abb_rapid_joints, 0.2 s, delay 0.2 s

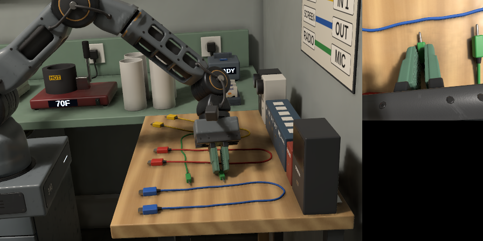R joints 1 43 90 -45 55 115, 575 -115 21, 2 -57 -82, -100 -6 1, 10. Torso joints 406. Camera 486 -998 442, 1 94 -33, 100 -4 -7
MoveAbsJ [0.8,42.6,90.0,-44.6,54.6,114.8], vmax, fine, tool0;
g_MoveTo 9.6;
Set_torso [406.2];

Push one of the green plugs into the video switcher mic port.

MoveAbsJ [0.7,38.3,92.9,-46.1,51.8,109.7], vmax, fine, tool0;
g_MoveTo 0.0;
